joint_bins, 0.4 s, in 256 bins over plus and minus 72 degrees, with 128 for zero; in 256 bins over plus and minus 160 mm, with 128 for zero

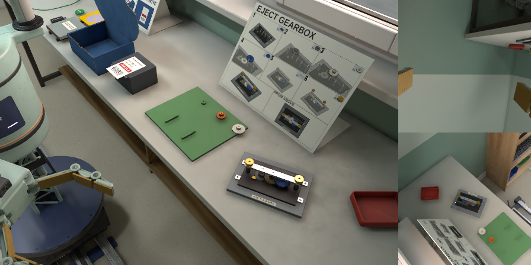R joints 21 71 146 124 106 -28, 674 38 158, 85 52 -10, -52 85 3, 176. Torso joints 159. Camera 1051 0 757, -53 44 -72, 64 77 0

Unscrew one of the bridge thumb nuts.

127 127 127 127 127 129 223 128
